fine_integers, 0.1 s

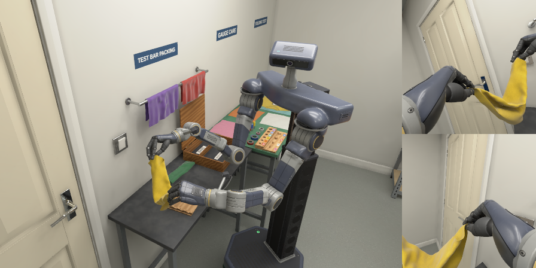R 674 -42 1174, 63 49 -61, 76 -24 60, 0, tips 12 46 124, 22 50 125, 3 52 126, -13 47 122, -27 49 109. L 664 181 1144, 50 -62 -61, -66 18 -73, 0, tips 17 -47 124, 22 -58 128, 4 -44 124, -13 -47 122, -28 -49 110. Base. Camera 901 944 1831, -36 -80 -48, -91 41 1
67374,-4199,117417,19943,18789,13490,0,1226,4590,12374,2185,4958,12546,274,5203,12616,-1271,4697,12191,-2715,4865,10950,66389,18140,114424,-14171,23188,-13258,0,1692,-4652,12403,2231,-5823,12769,385,-4430,12443,-1285,-4705,12154,-2788,-4907,10962,0,0,0

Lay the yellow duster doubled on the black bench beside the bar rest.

67375,-4200,117442,19947,18789,13483,0,1996,8282,10180,1805,2601,11357,481,3864,11911,-1271,4691,12191,-2707,4862,10950,66392,18142,114415,-14176,23186,-13259,0,2062,-8277,10207,1869,-2863,11429,545,-3569,11877,-1285,-4700,12155,-2790,-4942,10959,-2,-3,4
